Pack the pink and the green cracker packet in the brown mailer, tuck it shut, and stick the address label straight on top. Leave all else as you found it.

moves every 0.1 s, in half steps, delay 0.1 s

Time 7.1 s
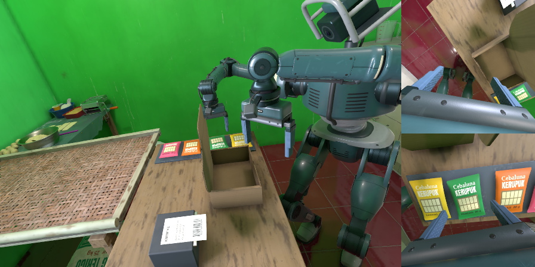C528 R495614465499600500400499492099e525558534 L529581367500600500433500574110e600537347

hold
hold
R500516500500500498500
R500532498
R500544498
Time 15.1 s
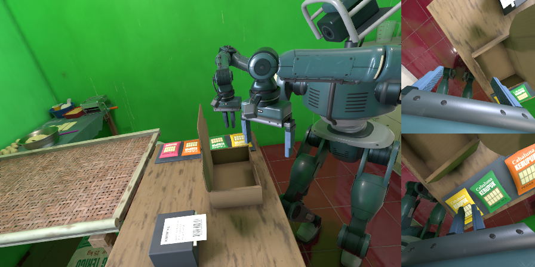C528 R513605453500600500408500540017e524543527 L529581367500600500433500574110e600537347

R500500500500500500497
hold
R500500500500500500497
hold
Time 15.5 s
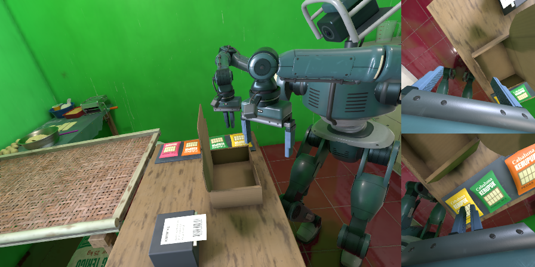C528 R513605453500600500408500540011e524543527 L529581367500600500433500574110e600537347

R498500500500500500540
R492504503500494500540
R487510508500488500540
R475516517500480500540
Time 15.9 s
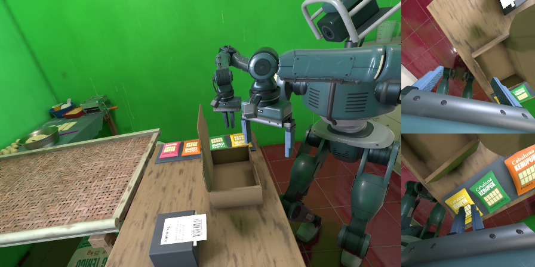C528 R512605454500600500408500538019e524543527 L529581367500600500433500574110e600537347

R463520523500474500540
R456528526500466500540
R451532531500460502540
R452530529500462502540
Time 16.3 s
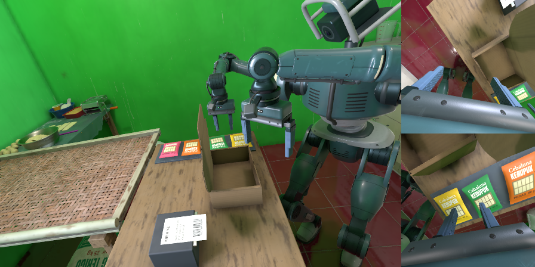C528 R506608457501600500403501523050e524553531 L529581367500600500433500574110e600537347

R460524525500468500535
R473518519500476500500
R482512511500484502500
R491504506
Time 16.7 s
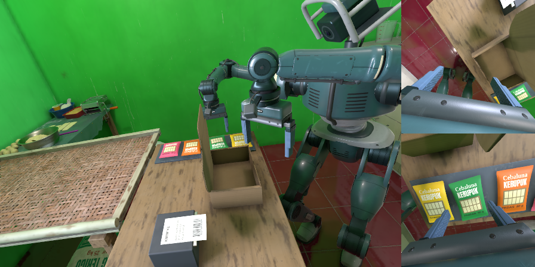C528 R496615463501600500400501495091e524560533 L529581367500600500433500574110e600537347

R496502503
hold
hold
hold
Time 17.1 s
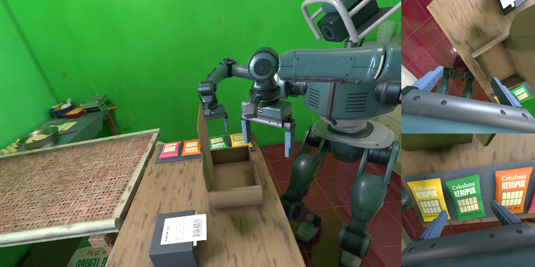C528 R495616464500600500400500493099e525559533 L529581367500600500433500574110e600537347

hold
R502500500
R504500497
hold
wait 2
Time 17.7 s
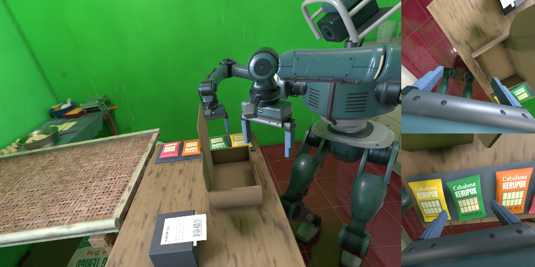C528 R495616464500600500400500493099e524559533 L529581367500600500433500574110e600537347

R498516500
R498532500
R498540502
R500542502498498498500
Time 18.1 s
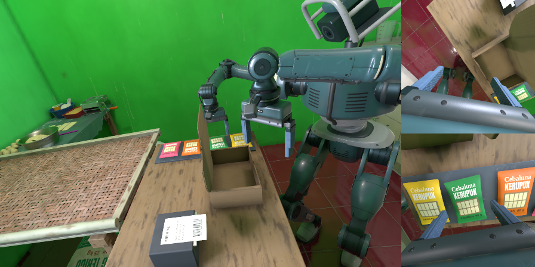C528 R495620464500600500400500493099e524560533 L529581367500600500433500574110e600537347

R500536500
R500528500500500500500
R500524500
R500522500
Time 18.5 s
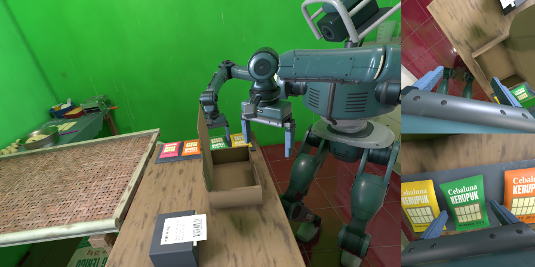C528 R495627464500600500400500492099e524561533 L529581367500600500433500574110e600537347

R500514500
hold
hold
R500500500500500500497
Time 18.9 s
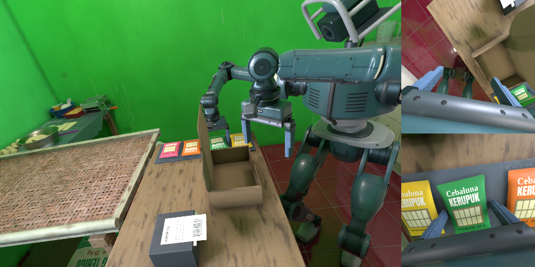C528 R495630464500600500400500492099e523563533 L529581367500600500433500574110e600537347

R500500500500500500496
hold
R500500500500500500497
hold
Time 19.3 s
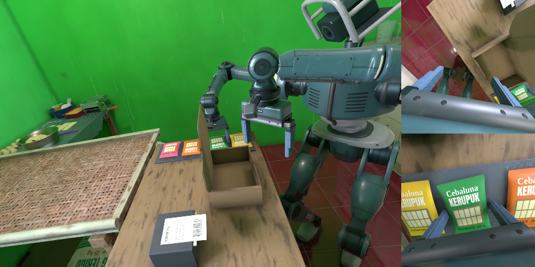C528 R495630464500600500400500492092e523563533 L529581367500600500433500574110e600537347

R500500500500500500497
hold
R500500500500500500497
hold
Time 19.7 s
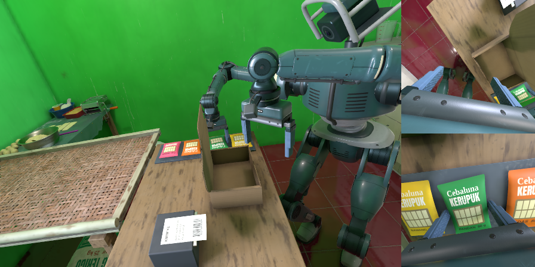C528 R495630464500600500400500492089e523563533 L529581367500600500433500574110e600537347

hold
R500500500500500500497
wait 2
R500482500
R500464500
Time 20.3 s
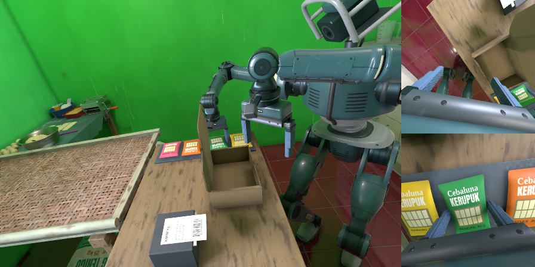C528 R495630464501600500400501492086e523563533 L529581367500600500433500574110e600537347

R502446502
R511436502500502500500
R526426497500508500500
R541426489500516500500
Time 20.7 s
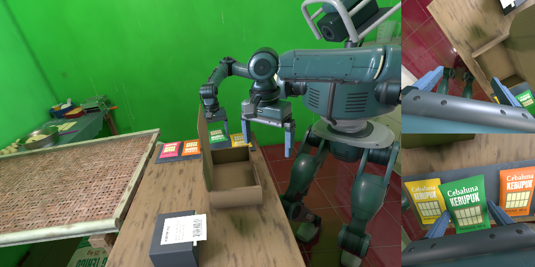C528 R497617465500600500400500493086e525557533 L529581367500600500433500574110e600537347

R559440477500538500500
R569458465500556500500e496474489
R557476453500558500500e492438469
R541486444500554498500
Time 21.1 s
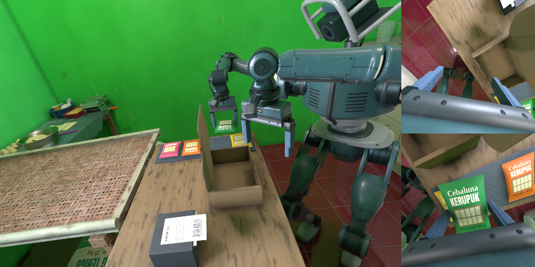C528 R509605459499600500403499524086e526552533 L529581367500600500433500574110e600537347

R527492434500554498500
R512496419500562498500
R499498405500568498500
R486500397498566500500
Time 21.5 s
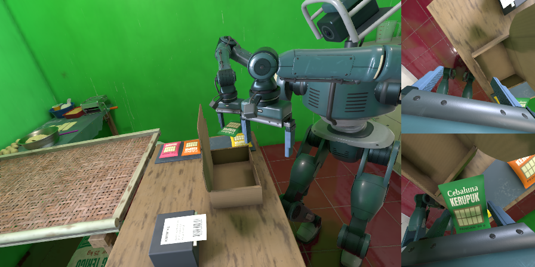C528 R514604443500600501422500563086e524532518 L529581367500600500433500574110e600537347

R479502394498564500500e475462385
R477504394498564500500e465496396
R477504394498562500500e461518405
R478504398498560500500e464528413
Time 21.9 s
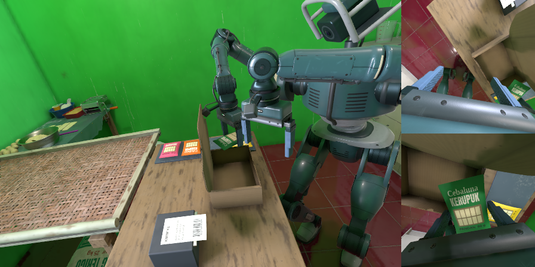C528 R511604421500600501460499592086e519522493 L529581367500600500433500574110e600537347

R480502408498554500500e470530422
R481502426498544500500e479528439
R484502446498534500500e486522456
R490502465498522500500e491516473
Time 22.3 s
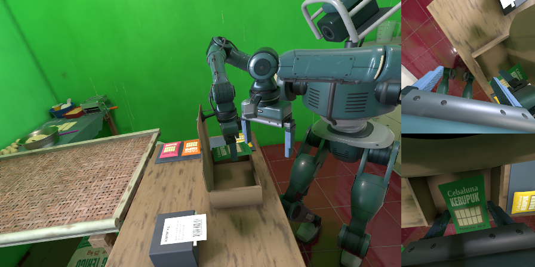C528 R507604403501600500496500600086e513528476 L529581367500600500433500574110e600537347

R495500481498512500500e493510485
Re497506494
hold
R500500500
